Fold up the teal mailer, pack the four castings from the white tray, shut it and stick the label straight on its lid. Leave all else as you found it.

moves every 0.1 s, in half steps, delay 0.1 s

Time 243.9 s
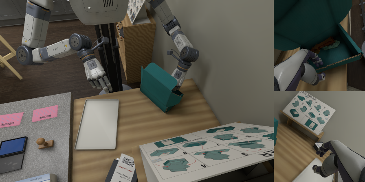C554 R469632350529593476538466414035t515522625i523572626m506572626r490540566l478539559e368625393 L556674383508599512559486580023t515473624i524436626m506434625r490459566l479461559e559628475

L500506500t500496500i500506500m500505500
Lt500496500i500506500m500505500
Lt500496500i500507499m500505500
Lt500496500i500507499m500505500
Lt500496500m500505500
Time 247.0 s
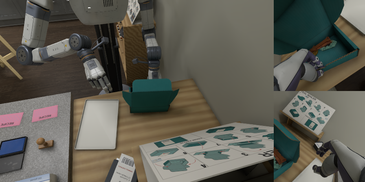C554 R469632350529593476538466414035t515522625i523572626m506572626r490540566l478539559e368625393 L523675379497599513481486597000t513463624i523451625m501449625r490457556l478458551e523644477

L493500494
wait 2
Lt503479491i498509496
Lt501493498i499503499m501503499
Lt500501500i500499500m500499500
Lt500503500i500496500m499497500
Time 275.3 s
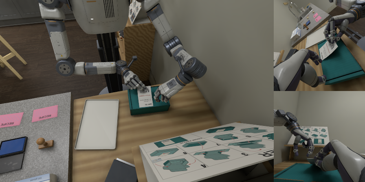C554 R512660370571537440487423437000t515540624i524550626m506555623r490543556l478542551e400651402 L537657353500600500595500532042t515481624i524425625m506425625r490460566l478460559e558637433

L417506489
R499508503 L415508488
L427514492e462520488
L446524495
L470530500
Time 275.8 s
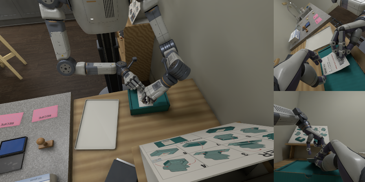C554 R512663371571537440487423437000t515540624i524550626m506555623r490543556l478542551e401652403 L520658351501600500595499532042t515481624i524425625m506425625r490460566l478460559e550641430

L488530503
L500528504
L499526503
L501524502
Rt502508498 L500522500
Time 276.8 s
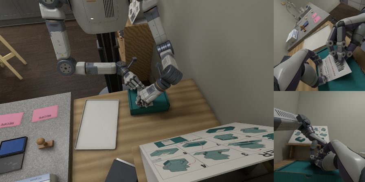C554 R512663371571537440487423438000t515540625i524550626m506555623r490543556l478542551e401652403 L515666351500600498595500532042t515483624i524426625m506426624r490460566l478460559e547644432

Rm500494497 Lt499498501
Rt503512496 Lm500497502
R502498499t502506498i499497499m500497499 Lt499497501
R501496497t500501500i500501500m499500500 Li500498501
R501494497t500498500i501505501m500503500 Lt499498500i500497501
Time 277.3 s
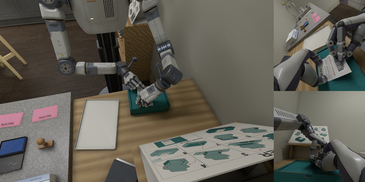C554 R512663371571537440487423438000t515540624i525549625m507554623r490543556l478542551e401652403 L515666351500600498595500532041t515482625i524426625m506426625r490460566l478460559e547644432

R501494497t500496500i500505500m500505500 Lm501497502
R501494497t501490500i500516500m500512501r500499502l500499501 Lm501496502
Rt501486499i501519500m500512502r500497503l501498505
Rt502486499i500515499m500507502r500498506l500499503
Rt503489499r500499504l501499506
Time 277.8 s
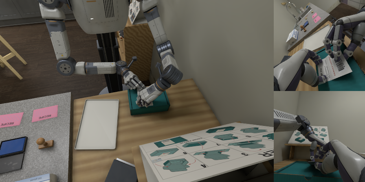C554 R512661371571537440487423438017t513530624i524560626m506565624r490541558l478541552e400652403 L516666351500600498595501532041t516482625i524426626m506426625r490460566l478460559e547644432

R503500501t504493499l500499504
Rt505496500i499501500r500500502 Lt498498499i499496500
Rt506498500m500501500r500500502 Lm500495502
R502500506t506499501r500500502l501500501 Lt498497499
R501500508t506500501r500500502l501500501
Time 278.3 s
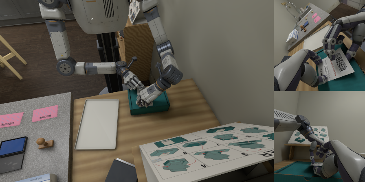C554 R512661371571536439487423438032t513521623i524568625m506567625r490540563l478539558e400652403 L515666351500600498595501532042t515482624i524426625m506426625r490460566l478460559e547644432

R502500510t506501501r500500502e500498500
R503500512t506501501r500500502e502498499 Lt498497500
R503500512t506501501 Lm500495503
R501500513t507500501 Lm500494503
R501500513t507500500
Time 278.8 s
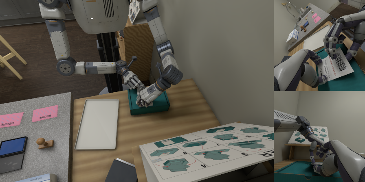C554 R511661372571536439487423438029t514524624i523568625m506568625r490540565l479539559e400652403 L516666351500600498595501532042t515482624i523425625m506425625r490460566l478460559e547644432

R502500514 Lt498496501i501497501
R502498514
R501498513t501500500
R499502503t496501500
R501504502t495501500
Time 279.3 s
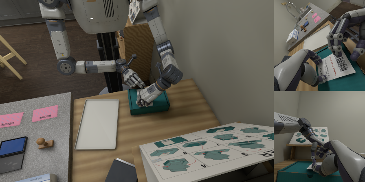C554 R511661375571536440487423438028t520525624i523568625m506568625r490540566l479539559e400652404 L516666351500600498595501532042t515481625i524424626m506425625r490460566l478460559e547644432

R501504502 Lm501494502
R502502504 L500532500504500500500t498498499
R501502502
R501502502
R501502502 Li500498500
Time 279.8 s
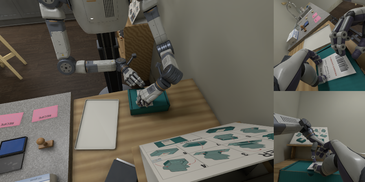C554 R511661377571537440487423438027t515526624i523568625m506568625r490540566l479539559e400653405 L516666351500600498595501532042t515481625i524424626m506425625r490460566l478460559e547644432

R499502507 Li500499500
R496500521
R489498531502500504500 L500526500
R470492521505502513500 L500512500
R451486501509504522500e451498497 L500498504
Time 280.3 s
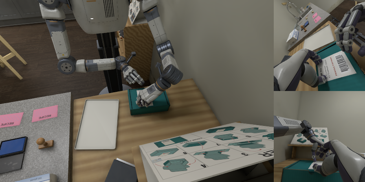C554 R510660382571537440487423437027t515526624i523568625m506568625r490540566l479539559e399654407 L516666351500600498595501532042t515482624i524424625m506425625r490460566l478460559e547644432

R433480485511504530500e436490488 L497492519
R423476478512504534500e432484483 L492492538t501501500i500501500
R420476475514506538500e435482484 L491500550m500499500
R423480472512506538500e445480482 L492510549t502502501m500504499
R427482466513506540500e450478480 L498522531t501501500m499505498
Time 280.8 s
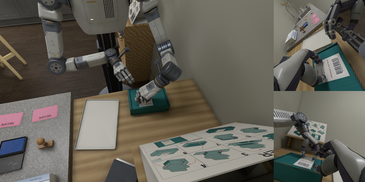C554 R496657380559556442501428431027t515526624i523568625m506568625r490540566l479539559e385652405 L515665356500600500595500532043t514480624i524424626m507419627r490460566l478460559e548645437

R427484461515506539500e457476475 L500526511m499505498
R429484461515508539500e462474473 L501528502
R429486461514506538500e467474473 L503524501m500503500
R432488462514506538500e470474471 L504510500t500496500i500502500m500501500
R436488462513506536500e475476472 L504496505t501491500i500504500m500503500r500499498l501500498
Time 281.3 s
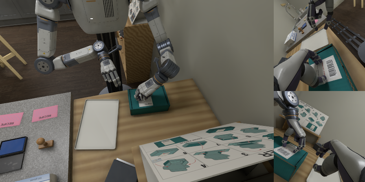C554 R475653372532579448521441422027t515526624i523568625m506568625r490540566l479539559e374645399 L514667361500600498595501532043t515482624i524425625m506423625r490460566l478460559e548646441

R459492476508504525500 L500492520t501488498i500506499m500505499r500500497
L494490537t500503500i500499500m500501501r500500501l500501501
L491498550l500500502
L492510549r500500502l500500502
L495522530
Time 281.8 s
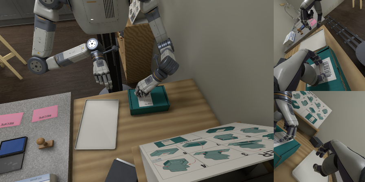C554 R465652367516587453528450418027t515526624i523568625m506568625r490540566l479539559e370642396 L513665367500600500595500532037t515478624i524427625m506425625r490460565l479461559e550647445

L499526509e491508519
L501526502
L503522501i500499500
L503504501m501498501
L504484500t501499501
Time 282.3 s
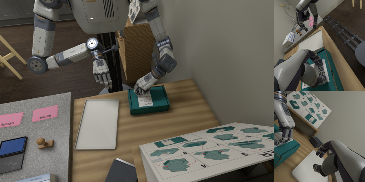C554 R465651368516586453528450418027t515526624i523568625m506568625r490540566l479539559e370642396 L512667371500600498595501532041t515482624i524426625m506426625r490460566l479461560e549648450

L509464496504498498500
R500498500 L518450490502494499500
L543454479501488497500
L571464468503482497500m500501500
L591472459502476495500
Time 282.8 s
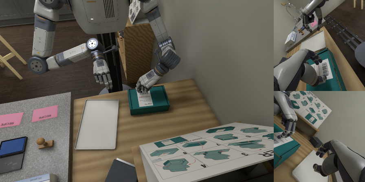C554 R465652367516587453528450418027t515526624i523568625m506568625r490540566l479539559e370642396 L516659369501600500593499536042t515481625i524425625m507424626r490460566l479461560e552646446

L595474458503476497500e527476476
L594472460502476495500e524476475
L589470460502474495500
L591470459502474495500
L584474462502476495500
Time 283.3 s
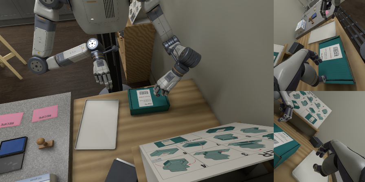C554 R466652367516587453528450418027t515526624i523568625m506568625r490540566l479539559e370642396 L539652359504600503584495553041t515481625i524425625m507425626r490460566l479461560e558640440

L557484476
hold
hold
hold
hold
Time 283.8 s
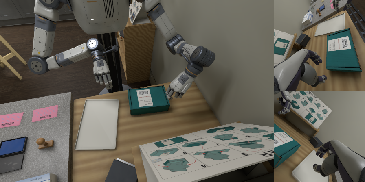C554 R466652367516587453528450418027t515526624i523568625m506568625r490540566l479539559e370642396 L550649354505600505578493562041t515481625i524425625m507425626r490460566l479461560e562635436

hold
hold
hold
hold
hold
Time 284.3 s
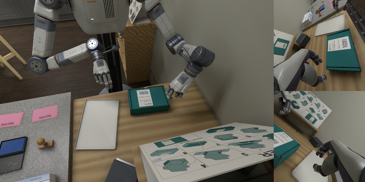C554 R466652367516587453528450418027t515526624i523568625m506568625r490540566l479539559e370642396 L550649354506600504578493562041t515481625i524425625m507425626r490460566l479461560e562635436

hold
hold
hold
hold
hold
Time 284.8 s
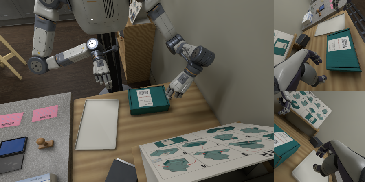C554 R466652367516587453528450418027t515526624i523568625m506568625r490540566l479539559e370642396 L550649354506600504578493562041t515481625i524425625m507425626r490460566l479461560e562635436

done
